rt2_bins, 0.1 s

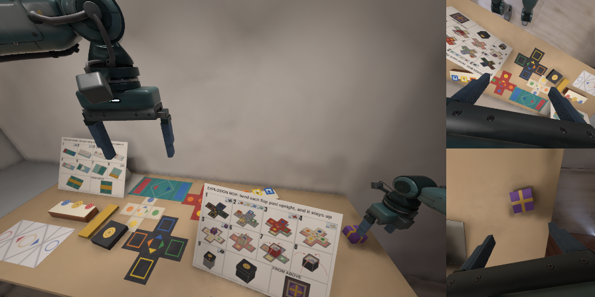R 391 -557 925, 0 1 -100, 4 -100 -1, 100. L 389 147 1277, 0 0 -100, 0 100 0, 110. Base. Camera 118 -5 1433, 87 -6 -50, -6 -100 0

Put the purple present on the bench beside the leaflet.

0 140 126 118 128 129 128 65 128 128 128 128 128 128 0 128 128 128
